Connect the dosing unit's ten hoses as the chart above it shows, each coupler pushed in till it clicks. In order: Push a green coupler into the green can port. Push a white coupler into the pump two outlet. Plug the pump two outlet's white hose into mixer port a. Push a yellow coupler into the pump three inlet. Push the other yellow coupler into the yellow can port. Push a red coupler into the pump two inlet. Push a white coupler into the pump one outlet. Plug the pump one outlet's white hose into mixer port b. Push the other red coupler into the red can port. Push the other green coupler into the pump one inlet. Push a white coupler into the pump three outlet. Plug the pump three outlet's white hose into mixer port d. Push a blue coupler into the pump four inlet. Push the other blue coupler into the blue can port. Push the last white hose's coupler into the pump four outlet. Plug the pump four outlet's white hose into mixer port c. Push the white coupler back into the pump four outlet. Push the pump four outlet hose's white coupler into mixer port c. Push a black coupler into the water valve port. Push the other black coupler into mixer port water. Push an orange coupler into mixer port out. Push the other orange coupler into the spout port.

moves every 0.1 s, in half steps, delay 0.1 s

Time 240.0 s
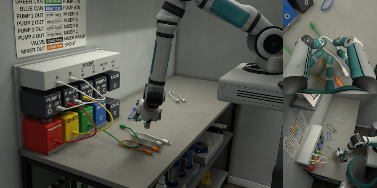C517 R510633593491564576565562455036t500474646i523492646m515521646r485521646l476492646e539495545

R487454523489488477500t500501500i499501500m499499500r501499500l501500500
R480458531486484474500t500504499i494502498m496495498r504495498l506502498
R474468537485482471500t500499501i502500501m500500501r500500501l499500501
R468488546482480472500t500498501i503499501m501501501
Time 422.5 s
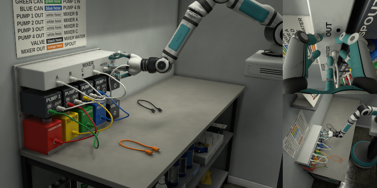C517 R470585641405505531478561424056t500460648i532489647m520528647r482528646l468490647e588497627

R518480528505522517500t500504499r497503501
R518482528505522515500r499500500
R516482527505518515500r500498500
R514482526506516513500r501496500
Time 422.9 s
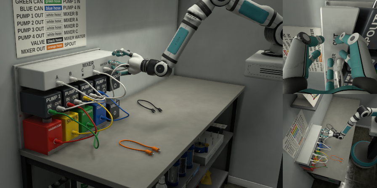C517 R473581647411493546460561432057t500466647i532489647m520528647r477534648l468490647e586501625

R513486524505514510500r501496500
R510492514502508507500r501496499
Rr501496499
R504496501r502497499
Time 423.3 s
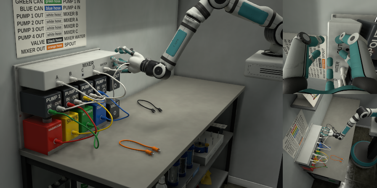C517 R476578651417485553450560438054t500466647i532489647m520528647r478530648l468490647e585503625

Rr502497499
Rr501499500
hold
hold
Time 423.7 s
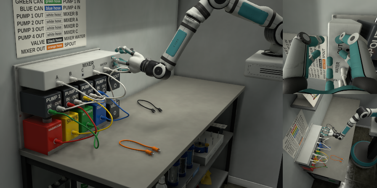C517 R476578652417485553449560438052t500466647i532489647m520528647r480527647l468490647e585503625

hold
hold
hold
hold
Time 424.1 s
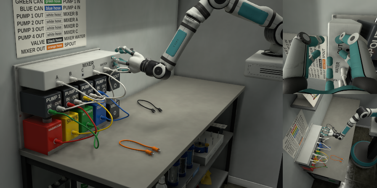C517 R476578652417485553449560438052t500466647i532489647m520528647r480527647l468490647e585503625

hold
hold
hold
hold
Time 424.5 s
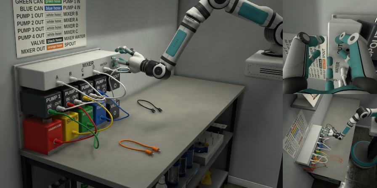C517 R476578652417485553449560438052t500466647i532489647m520528647r480527647l468490647e585503625

hold
hold
hold
hold
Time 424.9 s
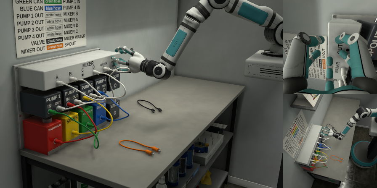C517 R476578652417485553449560438052t500466647i532489647m520528647r480527647l468490647e585503625

hold
hold
hold
R513494500495510492500t500498500i502500500m501501500r499502500l498499500
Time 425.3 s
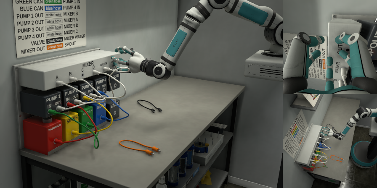C517 R476578652417485553449560438052t500466647i532489647m520528647r480527647l468490647e585503625

R525492496488518481500
R538490490481524472500m501501500
R547492487471528464500
R546496479459528461500
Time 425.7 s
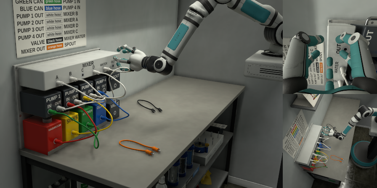C517 R480578651423500563450561439055t500464647i534489647m521528647r479529647l466489647e589496621

R545502470450524463500
R545504465442520466500
R545504465438516471500
R544504467434512476500
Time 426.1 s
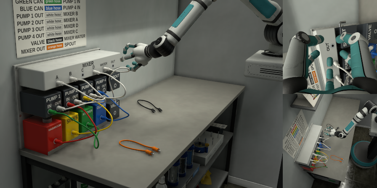C517 R491580645440543568453550427056t500464647i534489647m521529647r479529647l466489647e600482619

R543506469432510482500
R540506472434510489500
R536506477436512494500
R528508482441514498500
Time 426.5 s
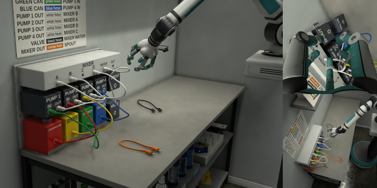C517 R500583637453578542451516414056t500464647i534489647m521529647r479529647l466489647e609472624

R520508486444518501500
R517510489447520504500
R516512491452520508500
R515526488460520515500
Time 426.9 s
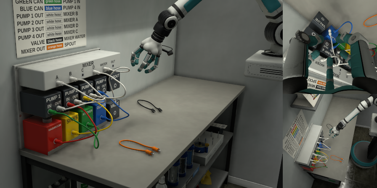C517 R504585632455588512441481422056t500464647i534489647m521529647r479529647l466489647e614468630

R511540483468518524500
R505538485479510522500
R501522492490504516500
R500514500498502510500
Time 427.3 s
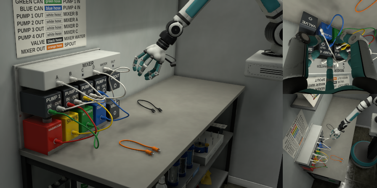C517 R505592628443582498437455437056t500464647i534489647m521529647r479529647l466489647e613468632

R500514506502502507500
R498512506502504505500
R497512501502504505500
R498512499502502507500
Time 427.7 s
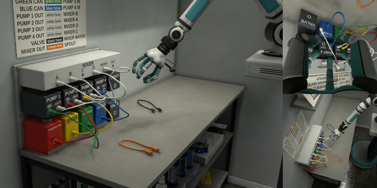C517 R504596628438578499439451438056t500464647i534489647m521529647r479529647l466489647e611470632

R498512499500502506500
R498510499500502506500
R498510499500502506500
R498512499500502506500
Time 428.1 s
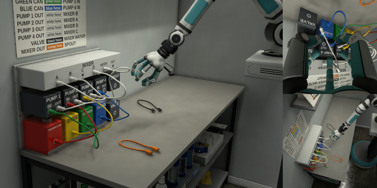C517 R503599628434576501440448439056t500464647i534489647m521529647r479529647l466489647e608472631

R496512501500502506500
R496512501499504508500
R492518499500514511500
R488526498500524511500
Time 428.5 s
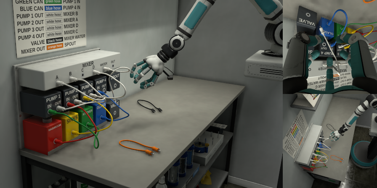C517 R501602628431572502441445441056t500464647i534489647m521529647r479529647l466489647e605474630

R487530500501532509500
R487526500504536508500
R485526501504536506500
R480530503506538502500
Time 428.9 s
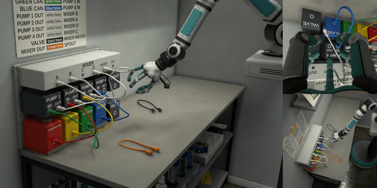C517 R497608628428567519433441454056t500464647i534489647m521529647r479529647l466489647e599481625

R467538509506532500500
R451546516506520502500
R449542522504510501500
R461530520
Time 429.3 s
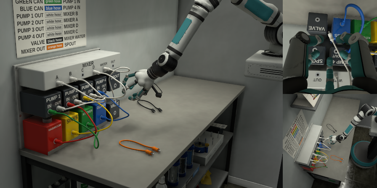C517 R489617630434565537425442467056t500464647i534489647m521529647r479529647l466489647e591494619

R476514513
R493504506499500502500
R502498501
hold
